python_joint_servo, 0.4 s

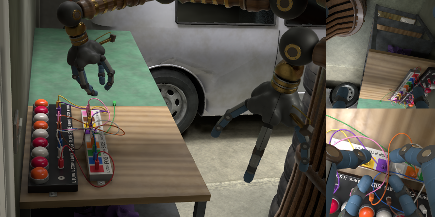R joints 38 87 -97 73 97 -103 -24, 715 -300 201, -37 -9 -93, 45 85 -26, 48, tips 0 -34 179, 34 0 179, 0 34 179, -34 0 179. L joints 99 97 -84 143 -75 78 102, 395 367 322, 5 -20 -98, 53 83 -15, 195, tips 0 110 179, 110 0 179, 0 -110 179, -110 0 179. Torso joints 453. Base. Camera 892 1336 885, -23 -88 -42, -97 21 10
right.servo_j([0.660, 1.512, -1.689, 1.279, 1.697, -1.796, -0.413])
right.gripper.move(0.048)
right.move_thumb(0.000, -0.034, 0.179)
right.move_index(0.034, 0.000, 0.179)
right.move_middle(0.000, 0.034, 0.179)
right.move_ring(-0.034, 0.000, 0.179)
left.servo_j([1.722, 1.693, -1.470, 2.501, -1.306, 1.354, 1.783])
left.gripper.move(0.195)
left.move_thumb(0.000, 0.110, 0.179)
left.move_index(0.110, 0.000, 0.179)
left.move_middle(0.000, -0.110, 0.179)
left.move_ring(-0.110, 0.000, 0.179)
torso.move(0.453)
base.move(0.000, 0.000, 0.000)

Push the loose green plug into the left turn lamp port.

right.servo_j([0.730, 1.603, -1.834, 1.385, 1.700, -1.781, -0.694])
right.move_thumb(0.000, -0.034, 0.178)
right.move_index(0.034, 0.000, 0.178)
right.move_middle(0.000, 0.034, 0.178)
right.move_ring(-0.035, 0.000, 0.179)
left.servo_j([1.721, 1.694, -1.467, 2.501, -1.304, 1.354, 1.784])
torso.move(0.452)
